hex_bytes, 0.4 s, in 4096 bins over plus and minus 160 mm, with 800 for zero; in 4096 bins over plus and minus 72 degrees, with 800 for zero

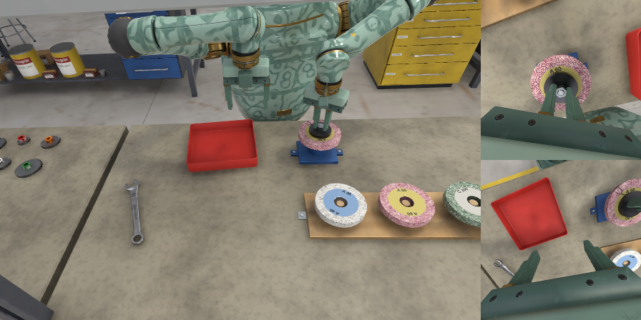R -8 458 671, 0 100 1, 100 0 -7, 85. L 204 560 693, 0 100 0, -85 0 53, 18. Base. Camera 678, -4 71 71, 100 6 0

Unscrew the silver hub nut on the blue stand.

8008008008008008003A3800800800800800800BEA800800800
